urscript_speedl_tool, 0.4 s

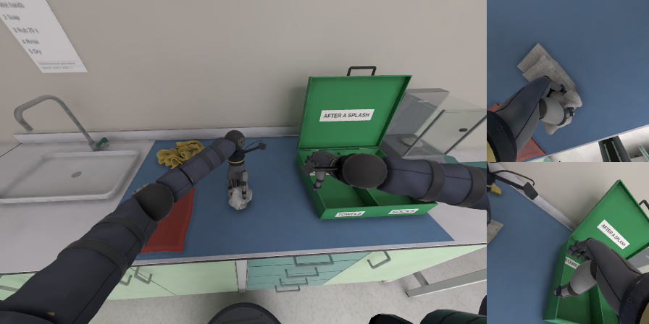R 233 406 372, 1 98 21, 3 -21 98, 80, tips 15 -1 124, 21 94 125, 3 95 125, -13 95 122, -28 96 107. L 4 529 373, 16 58 -80, 11 -82 -57, 7, tips 14 -40 122, 22 -60 125, 4 -63 125, -12 -58 122, -27 -59 109. Base. Head -6 43. Camera 1476, 0 68 73, 100 0 0

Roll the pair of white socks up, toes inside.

speedl(in_tool([0.000, 0.000, 0.000, 0.00, 0.00, 0.00]), a=5) # right
rq_move(42) # right
set_thumb([0.000, 0.000, 0.000]) # right
set_index([0.000, 0.000, 0.000]) # right
set_middle([0.000, 0.000, 0.000]) # right
set_ring([0.000, 0.000, 0.000]) # right
set_little([0.000, 0.000, 0.000]) # right
speedl(in_tool([0.001, -0.012, -0.008, 0.11, 0.00, 0.00]), a=5) # left
rq_move(255) # left
set_thumb([0.000, 0.000, 0.000]) # left
set_index([0.000, 0.000, 0.000]) # left
set_middle([0.000, 0.000, 0.000]) # left
set_ring([0.000, 0.000, 0.000]) # left
set_little([0.000, 0.000, 0.000]) # left
set_base([0.000, 0.000, 0.000])
set_head([0.00, 0.00])
